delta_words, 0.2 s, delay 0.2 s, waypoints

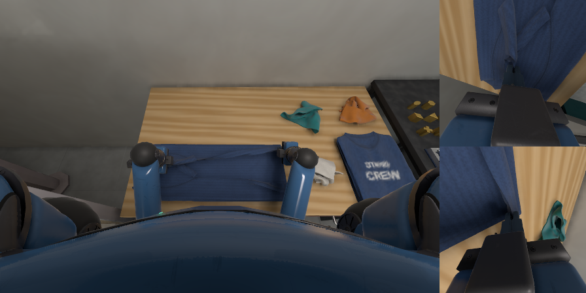R 287 716 347, -1 83 55, -1 -55 83, 4. L -221 673 262, 0 97 25, 1 25 -97, 4. Base. Head 0 63. Camera 1563, 0 89 46, 100 0 0

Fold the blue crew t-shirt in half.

R right 1 down 14 near 10 tipaway 4 close 4 L down 36 near 29 tipaway 0 close 2 B500500500 E501500
